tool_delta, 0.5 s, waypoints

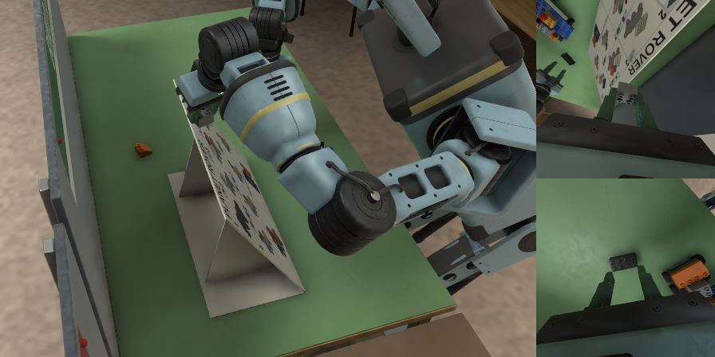R 1 890 1243, 1 100 0, 91 -1 -41, 41. L -114 653 867, -28 88 38, -80 0 -59, 30. Base. Camera 981, 0 69 73, 100 -1 0

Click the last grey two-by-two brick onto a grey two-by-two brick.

R500500500 L472310549517500531470 B500500500
